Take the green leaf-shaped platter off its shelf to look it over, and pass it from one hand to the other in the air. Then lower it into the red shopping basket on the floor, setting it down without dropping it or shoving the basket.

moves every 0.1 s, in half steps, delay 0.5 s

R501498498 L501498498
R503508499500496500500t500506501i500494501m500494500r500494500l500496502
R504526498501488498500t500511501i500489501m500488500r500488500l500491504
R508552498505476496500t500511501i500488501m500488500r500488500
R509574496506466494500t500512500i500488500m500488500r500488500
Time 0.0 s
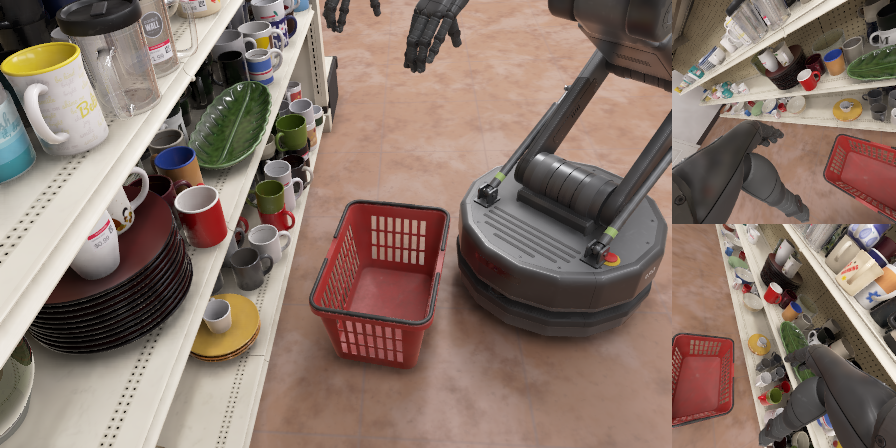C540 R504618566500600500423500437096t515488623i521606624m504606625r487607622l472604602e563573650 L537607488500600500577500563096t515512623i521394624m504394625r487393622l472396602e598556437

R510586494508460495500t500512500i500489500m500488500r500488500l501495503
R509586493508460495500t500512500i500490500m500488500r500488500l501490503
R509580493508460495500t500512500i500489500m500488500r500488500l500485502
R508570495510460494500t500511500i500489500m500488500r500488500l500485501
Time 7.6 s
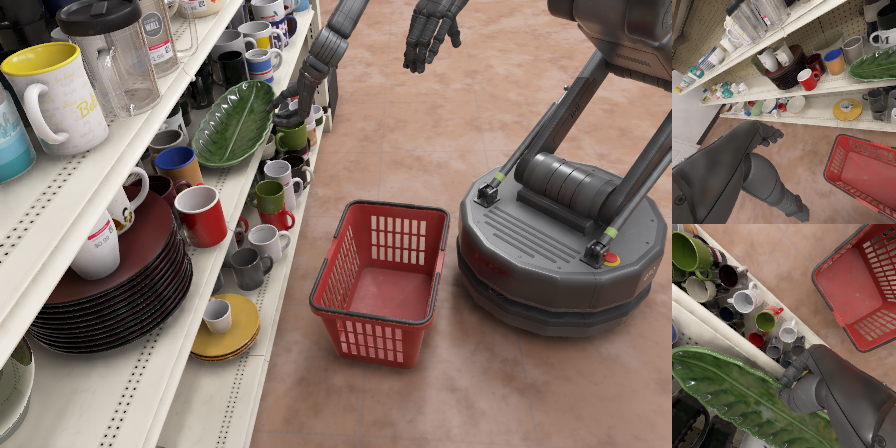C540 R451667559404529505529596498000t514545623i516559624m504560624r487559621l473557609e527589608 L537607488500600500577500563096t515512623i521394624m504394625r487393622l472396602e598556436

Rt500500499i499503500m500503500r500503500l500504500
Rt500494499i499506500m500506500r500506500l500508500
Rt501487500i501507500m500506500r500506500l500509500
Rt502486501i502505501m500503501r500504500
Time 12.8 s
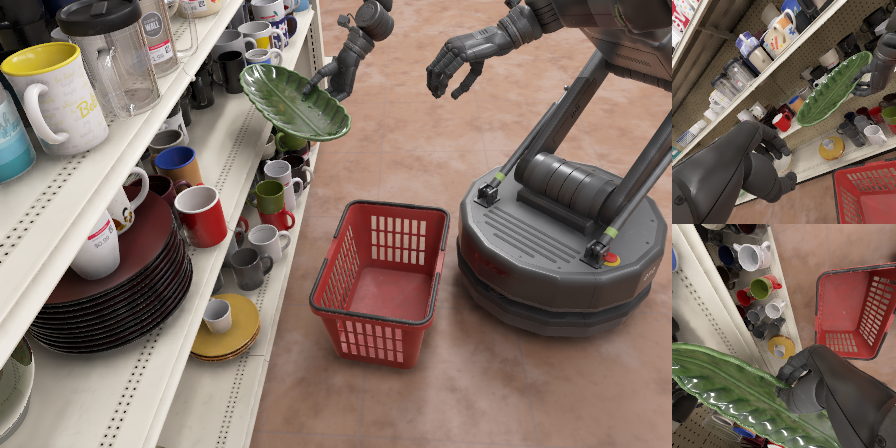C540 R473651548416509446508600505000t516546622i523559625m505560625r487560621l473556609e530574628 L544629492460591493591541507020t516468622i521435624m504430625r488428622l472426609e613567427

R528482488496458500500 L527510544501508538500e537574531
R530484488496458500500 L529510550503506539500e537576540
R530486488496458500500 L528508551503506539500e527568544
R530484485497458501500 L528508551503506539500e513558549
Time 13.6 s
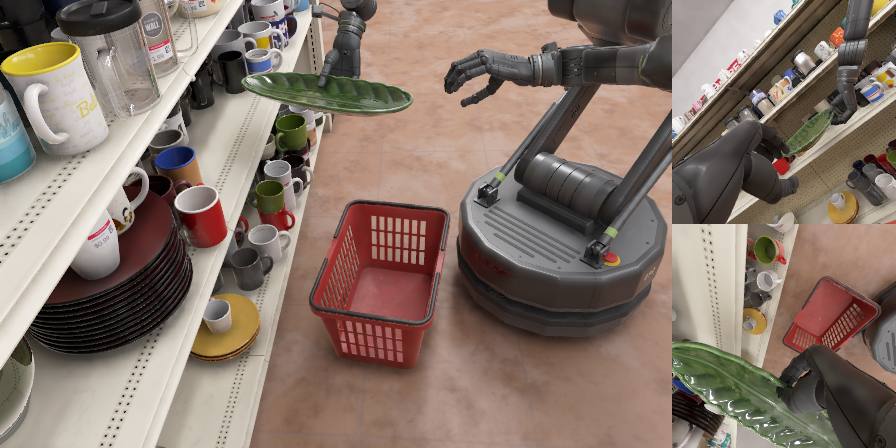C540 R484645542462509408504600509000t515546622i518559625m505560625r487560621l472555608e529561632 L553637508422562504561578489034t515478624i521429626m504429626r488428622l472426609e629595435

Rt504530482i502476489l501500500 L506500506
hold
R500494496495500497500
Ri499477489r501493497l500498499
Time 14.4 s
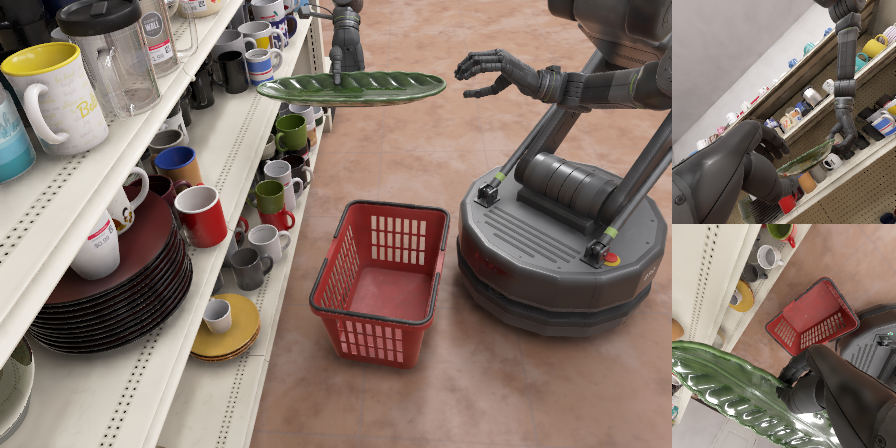C540 R491643540491509401501600509000t515546622i520559625m505560625r487560621l472556609e528560632 L558638518408539508538592488034t515478624i521429626m504429626r488428622l472426609e631604445

R503492495 L503496499
hold
R502492497494500499500 L503496499
hold
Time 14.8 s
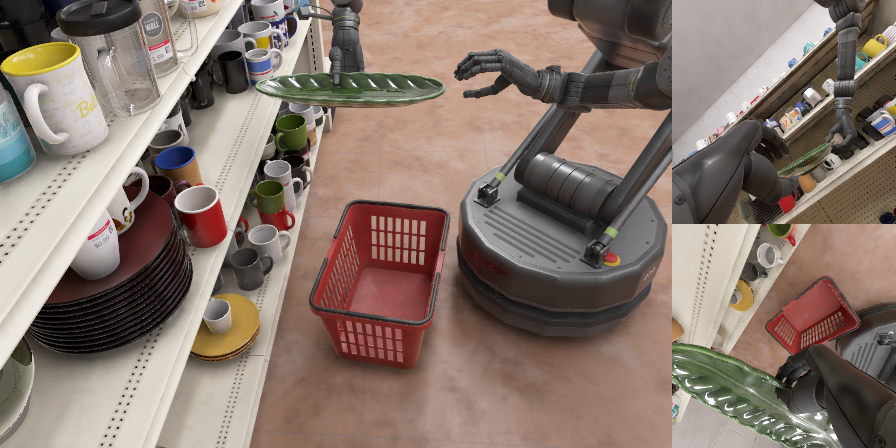C540 R491643540491509401501600509000t516545622i525558625m505560625r488560621l472556609e528560632 L558638518408539508538592488034t515478624i521429626m504429626r488428622l472426609e631604445

hold
L503498499
R502494497t503530483i495478489l501497499 L497502512498496503500
L488508537491486507500
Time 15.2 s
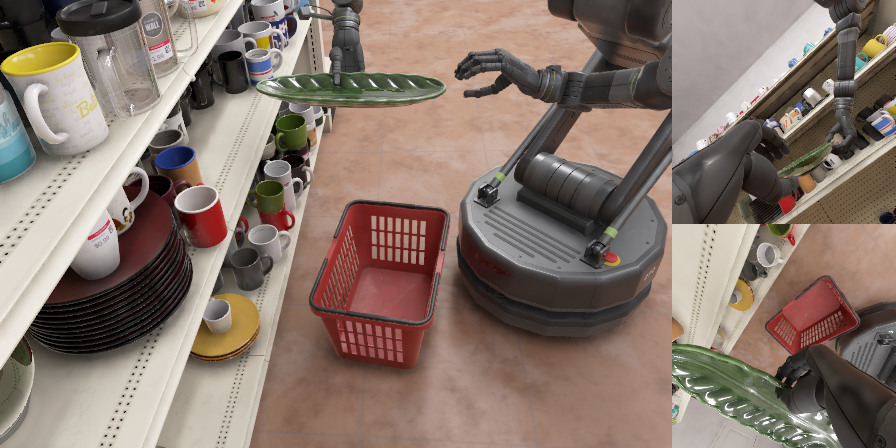C540 R491643540491508401501600508000t516545622i525558625m505560625r488560621l472556609e528560632 L558638518408539508538592488034t515478624i521429626m504429626r488428622l472426609e631603444

L473512547489484507500e500544567
L458514531e504536556
L451514508496496502500e506522536
L453512500e499512525
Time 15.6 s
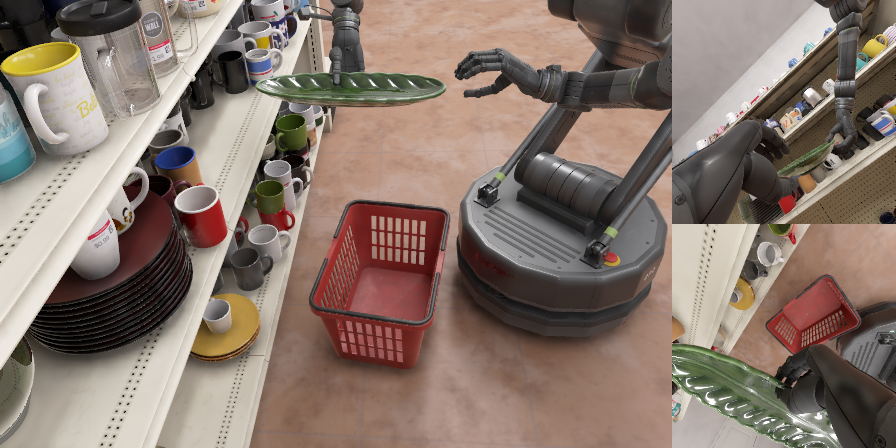C540 R491643540491508401501600507000t516545622i523559625m505560625r488560621l473556609e528561632 L558638518408539507538592488034t515478624i521429626m504429626r488428622l472426609e631604445

Rt504529484i503476489 L459508499
L465506500
L469502501t500494500i500506500m500506500r500505500l500505500
L478502501
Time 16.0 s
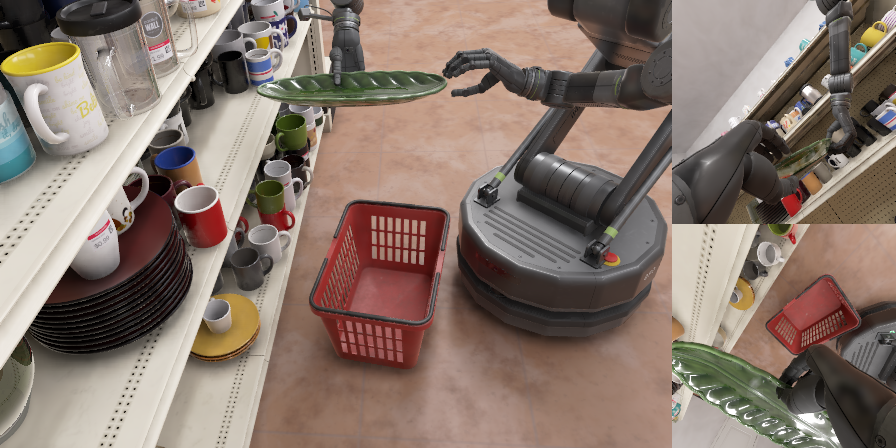C540 R491643540491507401501600507000t515545622i517559625m505560625r487560621l472555608e528561632 L550641524407536498536592485034t515478624i521429626m504429626r488428622l472426609e631611456

L487500499t500495500i500506500m500506500r500505500l500505500
L496498500t500495500i500506500m500506500r500505500l500505500
Rl500498500 Li500506500m500506500r500505500l500505500
Lt499496500i500506500m500506500r500505500l500505500
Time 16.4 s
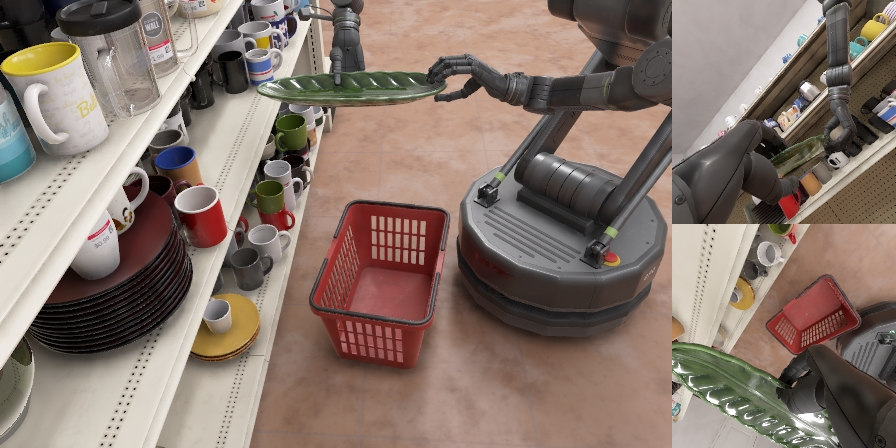C540 R491643540491508401501600507000t515545622i518559625m505560625r487560621l472555608e528561632 L542643524407536498535592485032t515476625i521430626m504430626r488429622l472427609e628611459

Lt499495500i500507500m500506500r500505500l500505500
Lt500495500i500507500m500506500r500505500l500505500
Lt500495500i500507499m500506499r500505500l500505500
Lt500495500i500502499m500506499r500505500l500505500
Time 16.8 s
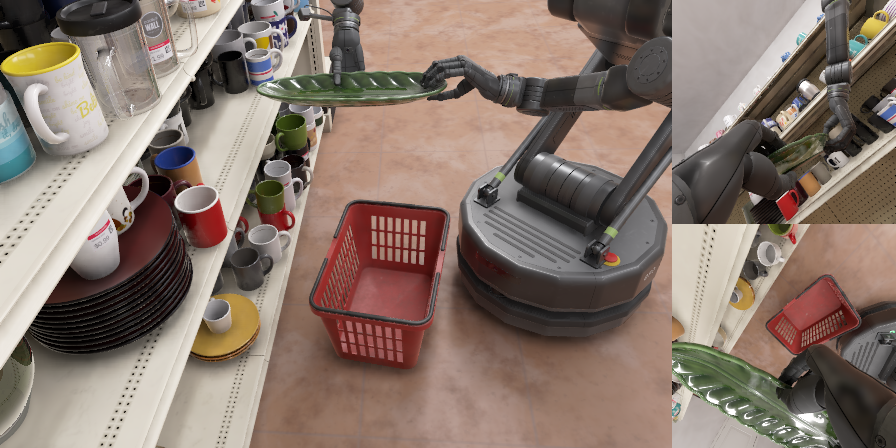C540 R491643540491508401501600507000t515545622i518559625m505560625r487560621l472555609e528561632 L540643524407536498536592485016t516469625i521438626m504438626r488436622l472434609e627611460

R502492497498500496500 Lt500495500i500500499m500501499r500505500l500505500
Rt504528485l500498499 Lt502484494i499510496m500504497r500509500l501509500
Lt504470485i498519492m501509495
Lt506460475i498526488m501514493r501508496
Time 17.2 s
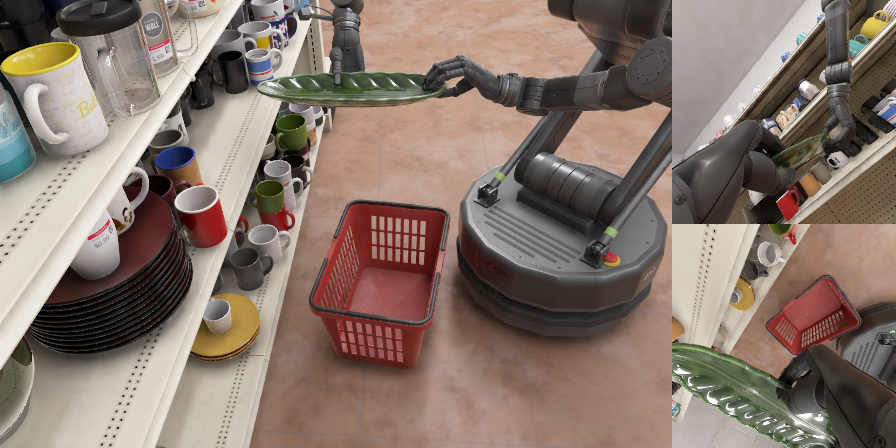C540 R491643540491508401501600508000t515545622i518559625m505560625r487560621l472556609e528561632 L540643524407536498536592485005t515465625i521444626m504444626r488442622l472440609e627611460

Li496523488m501511494r502510495l501503499
Lt504459475m500509495r502508496l500502499
hold
hold
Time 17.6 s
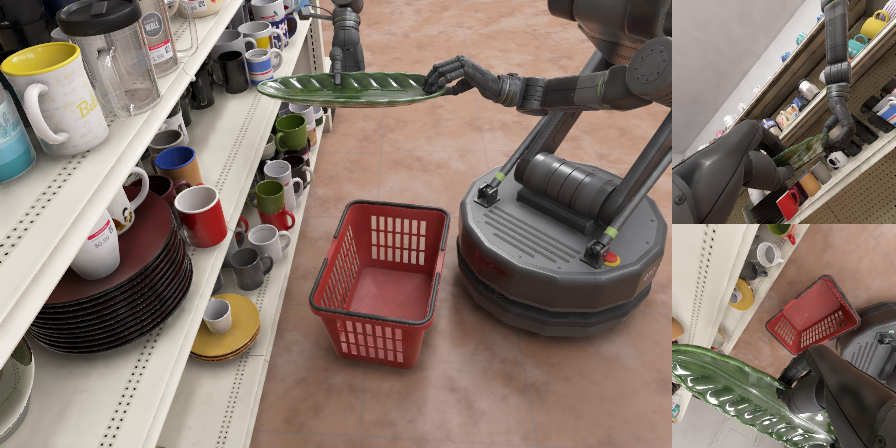C540 R491643539491508401502600508000t515545622i518559625m505560625r487560621l471556609e528560632 L540643524407536498536592485000t515462625i521447625m504446625r487447623l472448610e627611460

R505500499494500490500 L505490499500498493500
R512506500494500483500 L510482499500498484500
R519514500496500472500 L515472502502498473500
R523518500495500465500 L517466503500498468500
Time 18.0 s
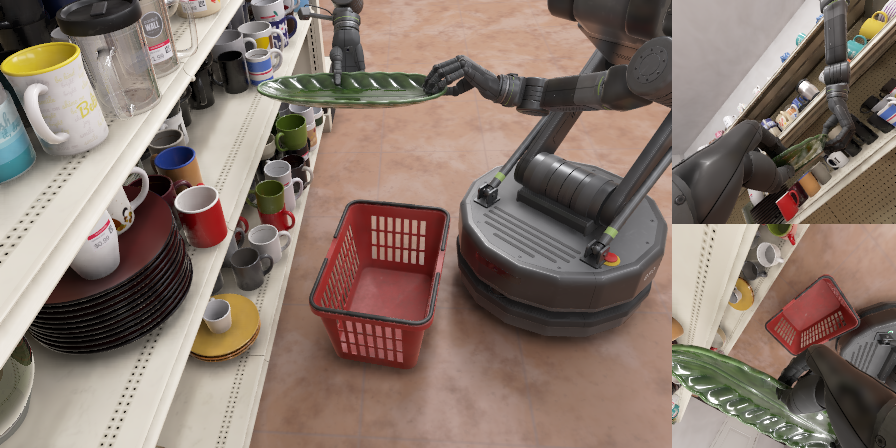C540 R491643540491509401502600508000t515545622i518559625m505560625r487560621l471556609e528560632 L540643525407536498535592485000t515462624i521448625m503448624r487449623l472450610e627611460

R528522500495500462500 L514460504501498463500
R530524501494500459500 L512460503501498463500e498486476
R530522501494498459500 L509460505501500463500
R528522500496498460500 L504462505501498463500
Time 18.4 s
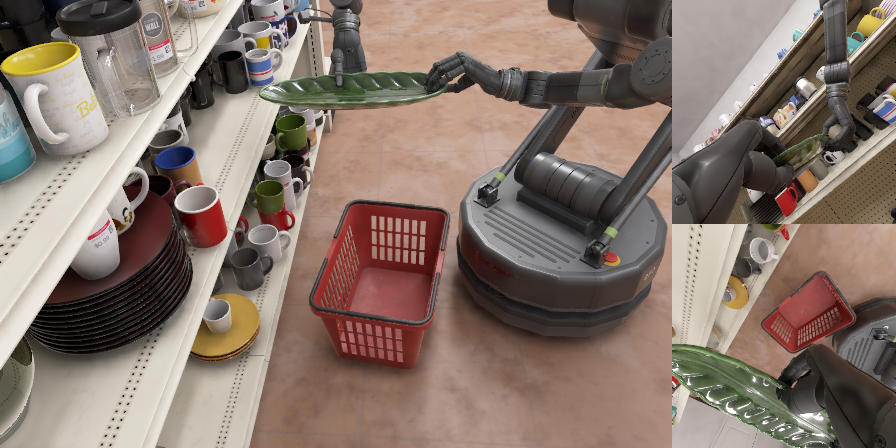C540 R493645540492509401511599508000t515545622i518559625m505560625r487560621l471556609e528561631 L542641525411545498544588485000t515462624i521448625m503448624r487449623l471449610e629610456

R530522501495500462500 L500466504501498463500
R530522501495500462500 L498468503501498463500
R531522502496500460500 L494470503501498463500
R530522501496500460500 L491472504501498463500e446472505
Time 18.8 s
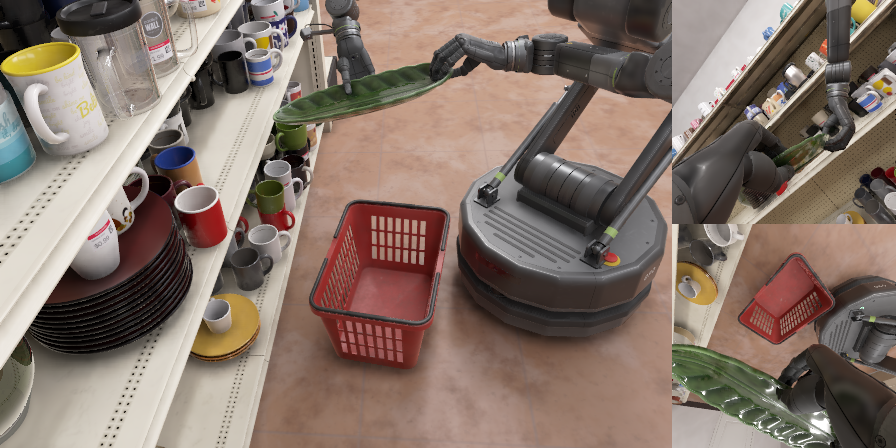C540 R498650540494511401532594508000t515545622i518559625m505560625r487560621l471556609e527564629 L544635525422563498562577485000t515462624i521449625m503448624r487449623l471449610e630609452

R531522502496502460500 L488474505501498463500i498522489m502509496r501509495l502503499
R531522502495502462500 L485476505499498462500
R533522503496502460500 L483480506500498461500
R532522500496502460500 L479482504500498461500
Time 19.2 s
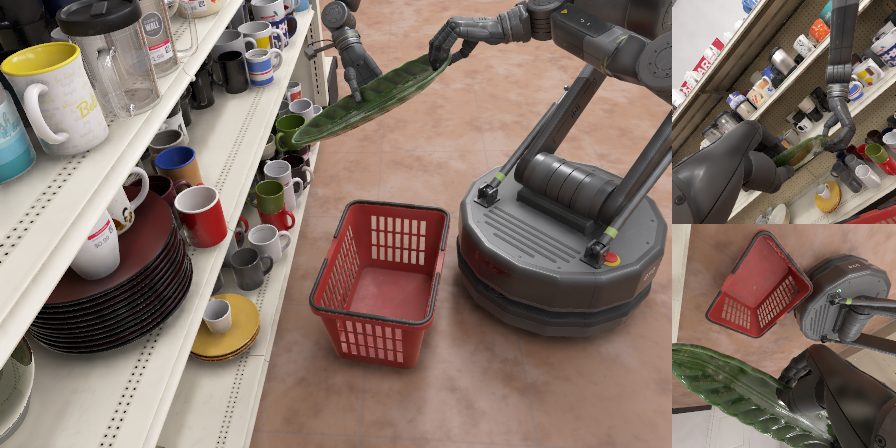C540 R504656541499512401557581509000t515545622i518559625m505560625r487560621l471556609e526571625 L544629526443582498581556485000t515462624i521449625m503448624r487449623l471449610e623604450

R532520500496502460500 L477486503501498463500
R532520500496500460500 L476488505501498463500
R533520503496500460500 L475492506501498463500e449464528
R534520501496502460500 L471494506499498462500e443450526
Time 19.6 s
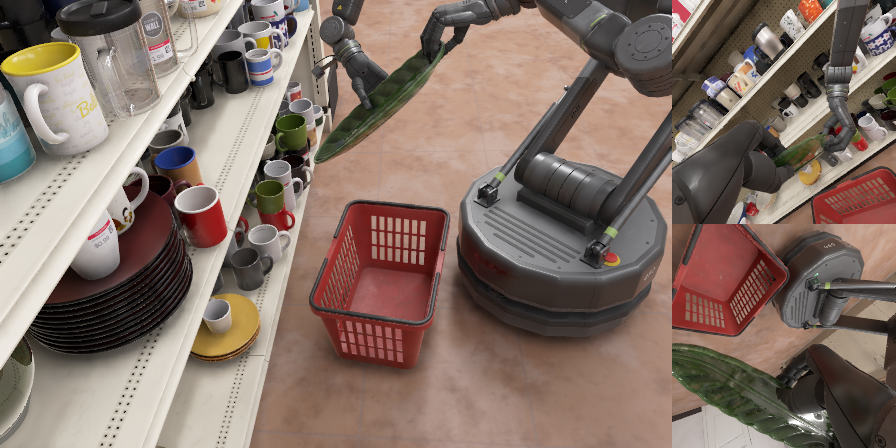C540 R509662542502511401576565509000t515545622i518559625m505560625r487560621l472556609e526577620 L541625527465594497593534485000t515462624i521449625m504448625r486449622l471450610e612598452

R533518503497502461500 L470500503499498462500e441440525
R532518500497502461500 L470502503498496464500e444440525
R527514502496502467500 L476504505499496469500e455450525
R521512501502504478500t502522489i501481491m500491496r501494498l499498500 L482502503499498478500t505460476m501508496r503510495e468464523
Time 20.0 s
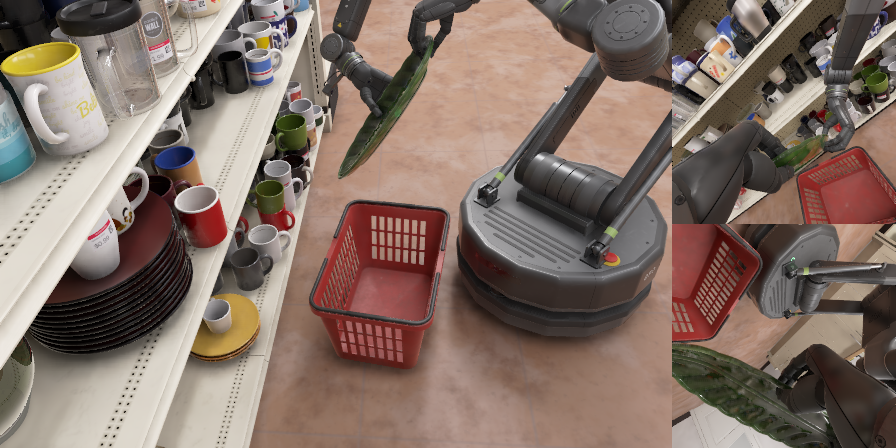C540 R515667542505510401588546509000t515545622i519559625m505560625r487560621l472556609e527583615 L538623528487599498598512485000t515462624i521448625m504448625r486449622l471450610e605594454

R512504503503504488500t500508497i501494498m500497499r500498499l500499500 L492500502500498488500e483480513
Rt500499500i500501500m500501500r500501500l500501500
R503496502i500502500m500502500r500502500l500502500
R502494501498502499500t500499500i499501500m500502500r500502500l500502500
